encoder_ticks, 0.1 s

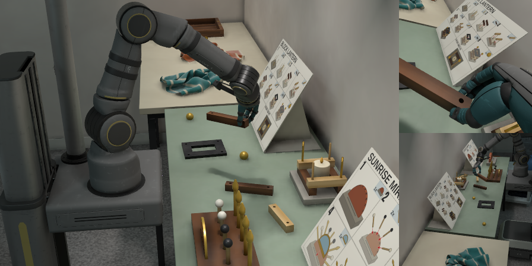R joints -28 12 -18 117 61 46 -74, 419 196 185, -24 23 -94, 67 74 1, 17, tips 13 24 104, 17 53 105, 4 53 105. Torso joints 556. Base. Camera 202 -1282 836, 5 91 -42, 100 -7 -3
1731,2190,1841,3381,2747,2576,1212,17,13,24,104,17,53,105,4,53,105,556,0,0,2048

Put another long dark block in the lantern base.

1730,2190,1842,3381,2746,2575,1214,2,15,43,98,17,40,101,4,46,102,556,-2,-17,2048
